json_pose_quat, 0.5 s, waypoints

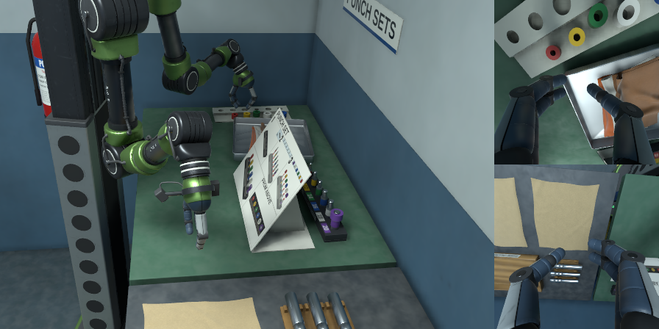R 307 -477 1098, 0 0 -100, -37 93 0, 34, tips 0 -26 146, 12 25 147, -12 25 147. L 315 604 916, 1 0 -100, 95 -30 1, 30, tips 0 24 145, 12 -23 146, -12 -23 147. Base. Camera 453 -1310 1798, -5 85 -52, 100 8 4
{"right": {"position": [0.307, -0.477, 1.098], "rotation": [0.002, 0.189, -0.982, 0.001], "gripper": 0.034, "thumb": [0.000, -0.026, 0.146], "index": [0.012, 0.025, 0.147], "middle": [-0.012, 0.025, 0.147]}, "left": {"position": [0.315, 0.604, 0.916], "rotation": [0.002, 0.808, 0.590, 0.002], "gripper": 0.030, "thumb": [0.000, 0.024, 0.145], "index": [0.012, -0.023, 0.146], "middle": [-0.012, -0.023, 0.147]}, "base": [0.000, 0.000, 0.000]}

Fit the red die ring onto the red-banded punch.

{"right": {"middle": [-0.012, 0.026, 0.147]}, "left": {"position": [0.281, 0.651, 0.884], "rotation": [-0.002, 0.761, 0.649, 0.002], "middle": [-0.012, -0.023, 0.146]}}
